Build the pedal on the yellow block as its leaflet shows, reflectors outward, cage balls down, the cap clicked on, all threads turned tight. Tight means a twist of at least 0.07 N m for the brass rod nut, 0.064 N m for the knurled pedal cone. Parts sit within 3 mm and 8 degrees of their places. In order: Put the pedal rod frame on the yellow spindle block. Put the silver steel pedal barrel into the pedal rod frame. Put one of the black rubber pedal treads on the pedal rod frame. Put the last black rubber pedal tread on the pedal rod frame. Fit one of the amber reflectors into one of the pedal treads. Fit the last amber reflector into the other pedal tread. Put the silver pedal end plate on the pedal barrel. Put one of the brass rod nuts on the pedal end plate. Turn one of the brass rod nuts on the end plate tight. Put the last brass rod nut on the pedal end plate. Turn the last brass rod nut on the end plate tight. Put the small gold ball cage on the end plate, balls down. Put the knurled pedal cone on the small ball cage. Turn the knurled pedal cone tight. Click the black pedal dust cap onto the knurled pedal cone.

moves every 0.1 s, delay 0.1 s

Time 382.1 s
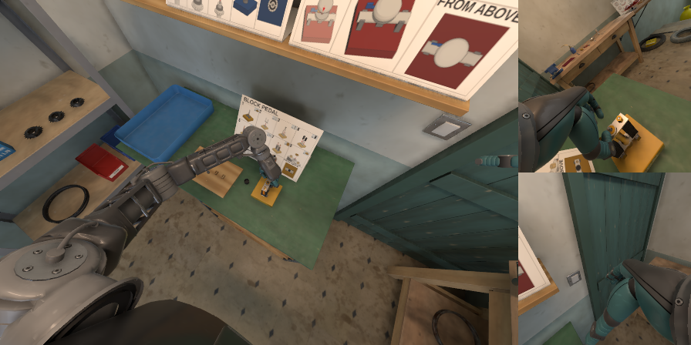C564 R605556285500582557600500499096t515488623i521606624m504606625r487607622e618546181 L511672328499600498431501573015t517474607i517432608m506456574r490460566e422620302 E531564

Lt501512513i498485514
Lt500525517i498472516
Lt498532511i499469508
Lt499524504
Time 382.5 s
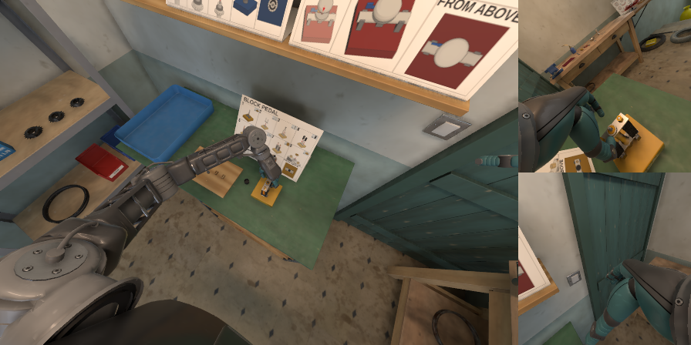C564 R605556285501582557600500499096t515488623i521606624m504606625r487607622e618546181 L511672328499600498431501573046t518493623i514408625m506456574r490460566e423620302 E531564

Lt498512499
Lt499505499
hold
hold
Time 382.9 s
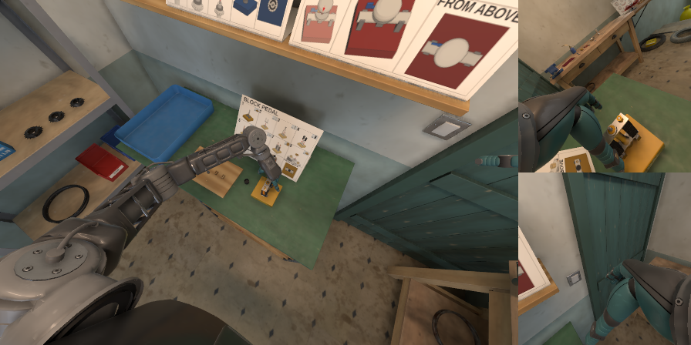C564 R605556285501582557600500499096t515488623i521606624m504606625r487607622e618546181 L511672328499600498431501573071t515512623i515395624m506456574r490460566e423620302 E531564

L498484501500499500500t500490501i500505501
L493469502500497500500t500489501i500511501
L475473509500489500500t499486501i500514501
L457487514500480500500t499488500i500513500
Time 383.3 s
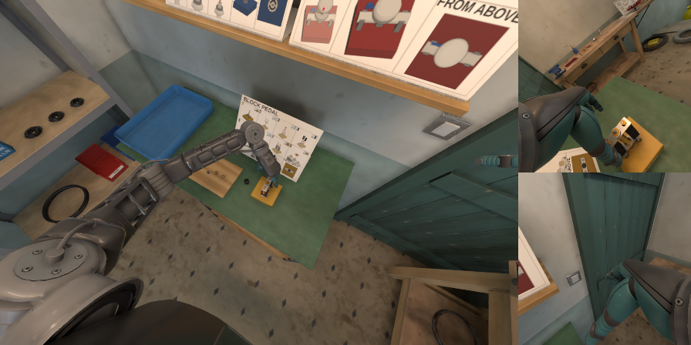C564 R605556285501582557600500499096t515488623i521606624m504606625r487607622e618546181 L506663330500600498426501567054t515500624i515406625m506456574r490460566e416618303 E531564

L447504516500475500500t500488500i500513500
L445515518500473500500t500488500i500513500
L445520518500473500500t500488500i500513500
L445520518500473500500t500490500i500512500
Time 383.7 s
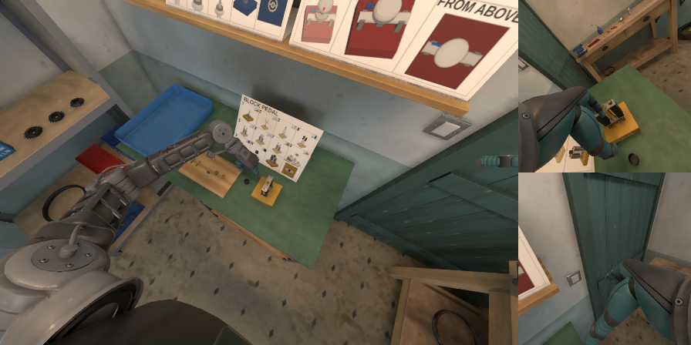C564 R605556285500582557600500499096t515488623i521606624m504606625r487607622e618546181 L486666337500600499408501538034t515487625i515421625m506456574r490460566e397615297 E531564

L445521519500473500500t500491500i500507500
L446520519500474500500t500492500i500505500
L445520518501474500500t501500500
L445520518501473500500t501496499i501509499m500500498r500500498
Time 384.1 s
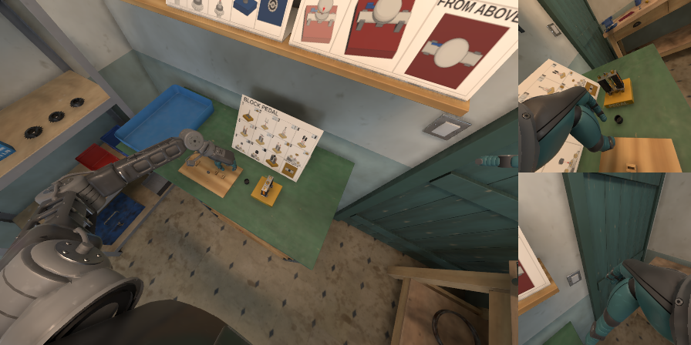C564 R605556285500582557600500499096t515488623i521606624m504606625r487607622e618546181 L459676346501600499400501493018t515476625i515431625m506456574r490460566e375605285 E531564

L446521518501473500500t500498500i500502500m500500501r500499500e477478486
L449521518501475501500t500493499i500504499m500500499r500500499
L458523515500480501500t500499500i500497500m500500502r500500501
L470526510500486500500
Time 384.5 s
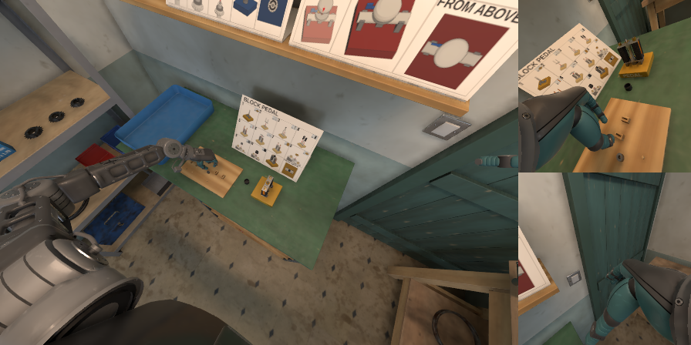C564 R605556285500582557600500499096t515488623i521606624m504606625r487607622e618546181 L437685353500600500409500458012t515472624i515435625m507456573r490460565e368599279 E531564

L484527505501492500500
L494525502501496500500
L499515500
L500505500
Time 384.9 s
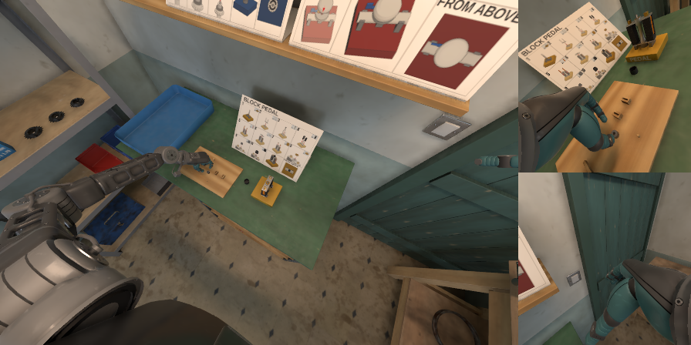C564 R605556285501582557600500499096t515488623i521606624m504606625r487607622e618546181 L433695355501600500413501451014t515474624i516432625m507456575r490460566e370605277 E531564

hold
hold
hold
L500507500500501501500
L500514500
